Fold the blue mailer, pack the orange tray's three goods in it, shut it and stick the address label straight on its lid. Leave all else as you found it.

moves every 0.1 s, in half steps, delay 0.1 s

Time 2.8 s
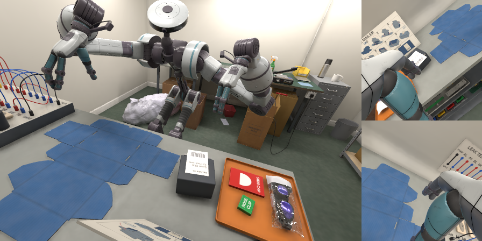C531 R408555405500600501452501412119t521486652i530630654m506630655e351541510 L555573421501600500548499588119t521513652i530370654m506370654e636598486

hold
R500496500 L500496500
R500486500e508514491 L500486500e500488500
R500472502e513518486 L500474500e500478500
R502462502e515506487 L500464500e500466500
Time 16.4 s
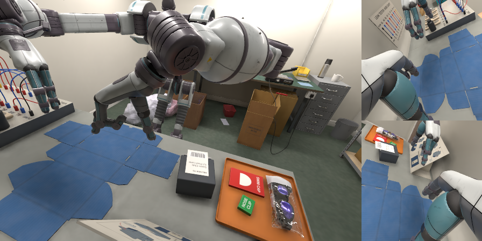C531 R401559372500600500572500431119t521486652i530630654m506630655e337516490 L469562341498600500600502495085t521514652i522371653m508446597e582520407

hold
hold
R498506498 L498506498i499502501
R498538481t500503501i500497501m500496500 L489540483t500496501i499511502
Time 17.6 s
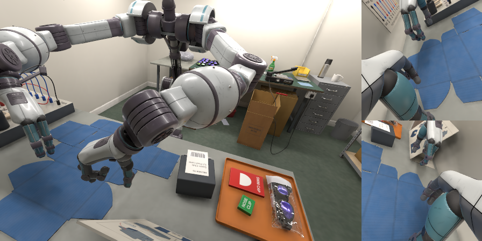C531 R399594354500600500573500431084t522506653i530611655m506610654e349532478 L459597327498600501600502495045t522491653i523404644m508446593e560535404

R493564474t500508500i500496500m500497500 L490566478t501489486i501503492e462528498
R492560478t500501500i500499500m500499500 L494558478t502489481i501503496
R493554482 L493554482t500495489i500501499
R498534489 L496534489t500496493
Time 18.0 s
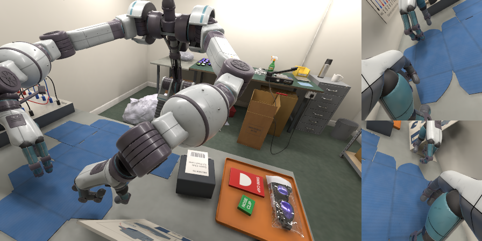C531 R398606350500600500572500431078t522510653i530608655m506608654e353537474 L457609322498600501600502495030t524478637i525409635m508446593e554540404

Lt500500502i500501500
Lt501497501i501504499m500500498
Lt501499498i500501500m501500500
R500502502500502500500 Lt500499499i500501500
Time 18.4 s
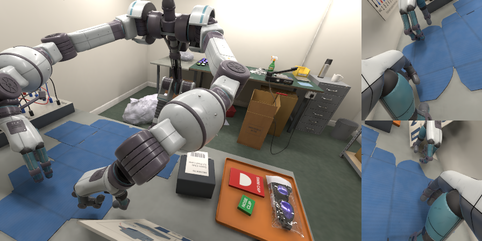C531 R398609349500600500572500431080t521508653i530608655m506608654e355540473 L457612321498600500600502495027t524476636i525411634m508446592e550542404

L500502500t500496497i500503499m500500498
Lt500499499i500498500m500500501
L500502500
Lm500500502
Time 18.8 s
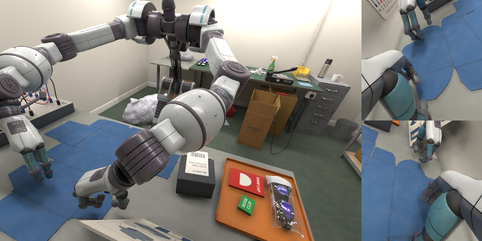C531 R398609349500600500572500430080t521508653i530608655m506608654e355540474 L457612321498600500600502495025t524473633i525411634m509446592e551542404

hold
hold
Li504506503
hold
Li504506503
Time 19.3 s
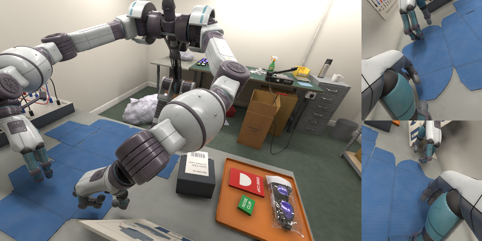C531 R398609349500600500572500430080t521508653i530608655m506608654e355540474 L457612321498600500600502495024t524474633i527412636m509446593e551542404

Li502498503
Li502487504
Li502487503
Li502487503
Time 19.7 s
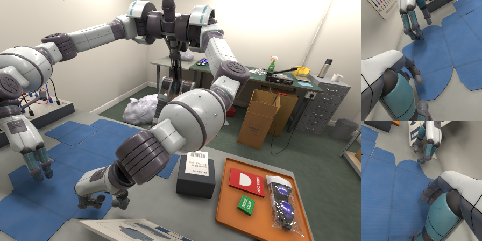C531 R398609349500600500572500430080t521508653i530608655m506608654e355540474 L457612321498600500600502495027t524474633i530407641m509446593e551542404

Li502486502
Li501486501
Li501486500
Li501486499
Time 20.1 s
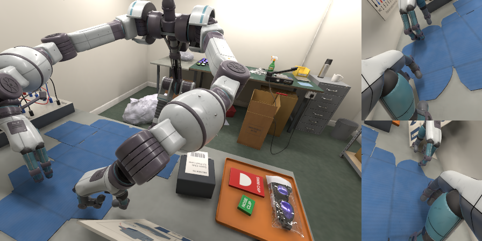C531 R398609349500600500572500430080t521508653i530608655m506608654e355540474 L457612321498600500600502495036t524474633i533388643m509446593e551542404

Li501486499
Li501486498
Li501486497
Li501486496
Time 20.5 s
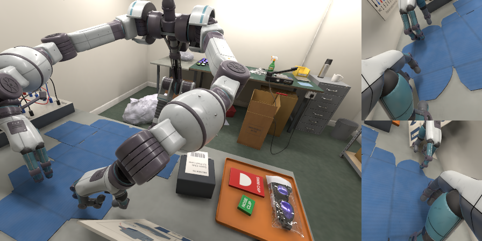C531 R398609349500600500572500430080t521508653i530608655m506608654e355540474 L457612321498600500600502495044t524474633i534373642m509446593e551542404

Li501486496
L500498500i501486495
Li501486494
Li501489495
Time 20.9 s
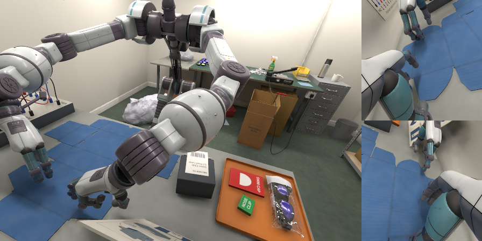C531 R398609349500600500572500430080t521508653i530608655m506608654e355540474 L457612321498600500600502495053t524474633i535355636m509446593e551542404

Li501492497
Li498505505
Li500495498
Li501493497
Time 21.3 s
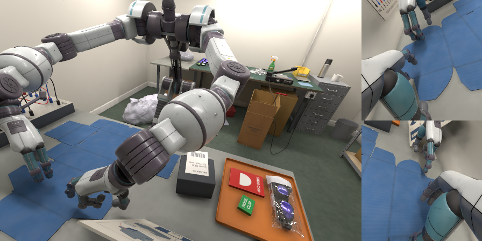C531 R398609349500600500572500430080t521508653i530608655m506608654e355540474 L457612321498600500600502495056t524474633i535349635m509446593e551542404

hold
Li501494497
Li500495497
Li500495497
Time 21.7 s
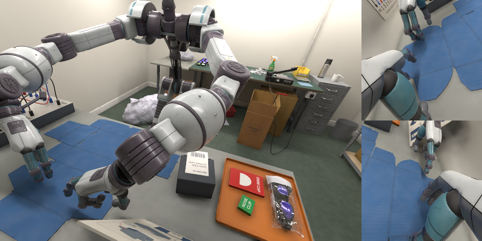C531 R398609349500600500572500430080t521508653i530608655m506608654e355540474 L457612321498600500600502495062t524474633i536338630m509446593e551542404

Li500495498
Li500496498
Li500496498
Li501495497
Li501496497
Li501495496
R500512502 L496510501i500495495
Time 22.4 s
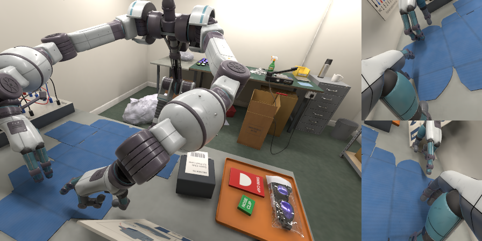C531 R398609349500600500572500430080t521508653i530608655m506608654e355540474 L457612321498600500600502495067t524474633i537327623m509446593e551542404

R497532504 L491526504i500496496
R495544503 L489534506
R496536499 L491528504
R500524498 L494520501
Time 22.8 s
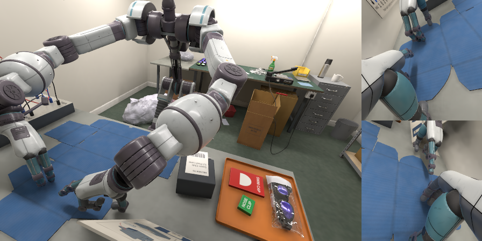C531 R397616350500600500572500430080t521508653i530608655m506608654e356543474 L455617322498600500600502495069t524474633i537323620m509446593e549544404

R502520500e505504497 L498518502
R502522502 L500514502
R500522502
hold
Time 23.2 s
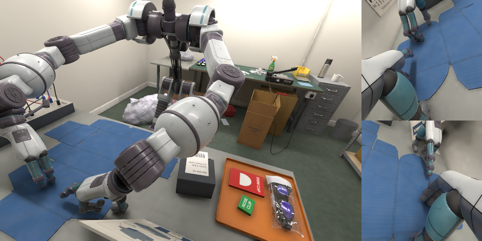C531 R397617349500600500572500430081t521507653i530608655m506608654e357543473 L455620323498600500600502495069t524474633i537323620m509446593e547546405

hold
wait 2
Rt501502501
L499502496
L497502493
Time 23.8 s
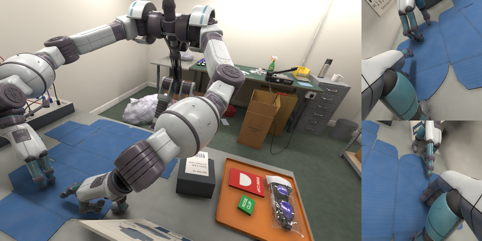C531 R397617349500600500572500430081t521507653i530608655m506608654e357543473 L454620323498600500600502495069t524474633i537323620m509446593e547546405

Ri501500499
Rt502502500
Rt501503500i500499500m500499500
Rt501506500i500497501m500498500
Rt501505500m500499500 L498504498
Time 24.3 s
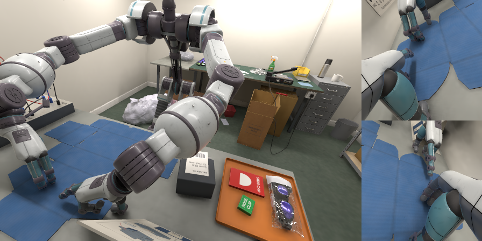C531 R397617349499600500572501430081t521507653i530608654m506608654e357543473 L454620322498600500600502495069t524474633i537323620m509446593e547546405

Rt501504500i500498500 L498506498
Rt501503500i500499500
Rt501502500m500501500
L498504498
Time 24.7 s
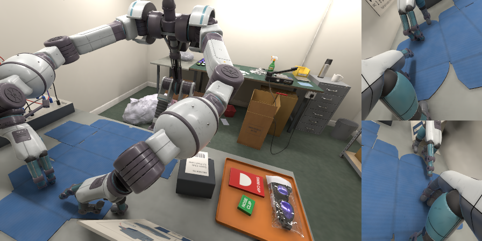C531 R397617349500600500572500430080t521507653i530608655m506607654e357543473 L454621322498600500600502495069t524474633i537323620m509446593e546546405

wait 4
Rt501502500
hold
hold
L498506498
L498508498
L500508498
hold
hold
L498508498
hold
L490506498
L484504501
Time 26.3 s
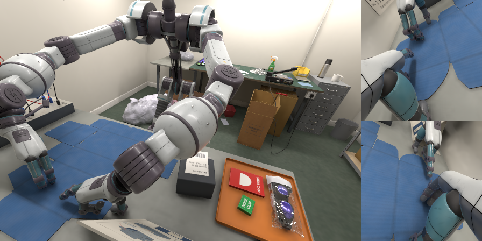C531 R397617349500600500572500430080t521507653i530608655m506607654e357544473 L454621323498600500600502495069t524474633i537323620m509446593e546547405

L479504504e493494496
L481504504
L481506502
L483504503
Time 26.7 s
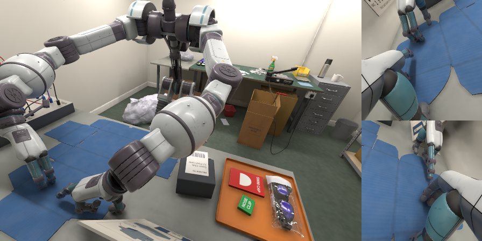C531 R397617349500600500572500430081t521506652i530607655m506607654e357544473 L451621323498600500600502495074t523479634i537323620m509446593e544546405

L485498503
L485490501500500500500
L481476502
L476466505
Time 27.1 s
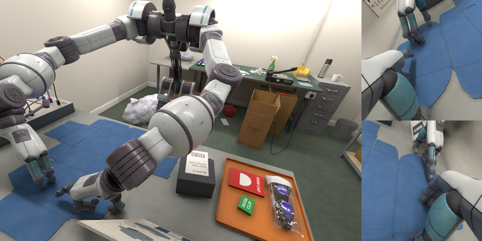C531 R397617349500600500572500430081t521506652i530607655m506607654e357544473 L450620324498600500600502495077t522482635i537323620m509446593e544545404

L474464507
L472466507
L470468508
L467474510
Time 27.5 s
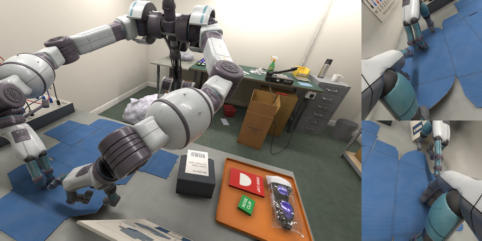C531 R397617349500600500572500430082t520504652i530605655m506608654e357544474 L447612325499600500600501495078t521483635i537323620m509446593e545542403

L474486507
hold
hold
hold
